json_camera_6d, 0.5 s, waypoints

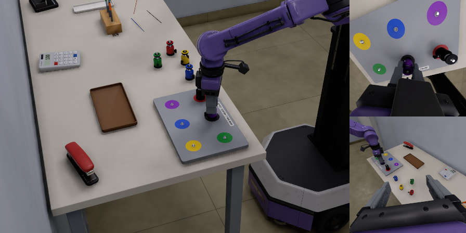R 37 -499 1585, -35 91 -20, -93 -32 15, 94. L 110 -31 1418, 5 76 64, 19 -64 75, 27. Camera 946, -5 -77 -64
{"right": {"position": [0.037, -0.499, 1.585], "rotation": [-0.072, -0.242, -0.968, -0.934, -0.323, 0.150], "gripper": 0.094}, "left": {"position": [0.110, -0.031, 1.418], "rotation": [-0.982, -0.084, 0.171, 0.185, -0.639, 0.747], "gripper": 0.027}}

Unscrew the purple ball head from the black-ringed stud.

{"right": {"position": [0.037, -0.499, 1.585], "rotation": [-0.072, -0.242, -0.968, -0.934, -0.323, 0.150], "gripper": 0.094}, "left": {"position": [0.110, -0.034, 1.415], "rotation": [-0.433, -0.564, 0.703, 0.900, -0.312, 0.304], "gripper": 0.038}}
